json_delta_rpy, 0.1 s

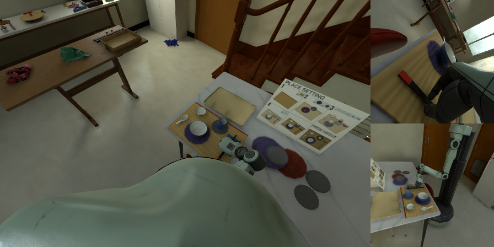R 472 -120 28, 36 -16 -92, 41 91 1, 4, tips 19 40 148, 21 72 150, 8 54 76, -14 52 68. Base. Camera 96 21 810, 51 17 -84, 31 -95 0

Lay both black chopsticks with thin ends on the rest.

{"arm": {"position": {"x": -2.2, "y": -1.2, "z": 10.1}, "rotation": {"roll": 0.3, "pitch": -0.2, "yaw": -0.5}, "grip": 0.15, "thumb": {"thumb_x": 0.0, "thumb_y": -3.7, "thumb_z": 0.0}, "index": {"index_x": -0.8, "index_y": 3.7, "index_z": 0.0}, "middle": {"middle_x": 0.0, "middle_y": -0.2, "middle_z": 3.3}, "ring": {"ring_x": 0.0, "ring_y": -0.7, "ring_z": 2.8}}}
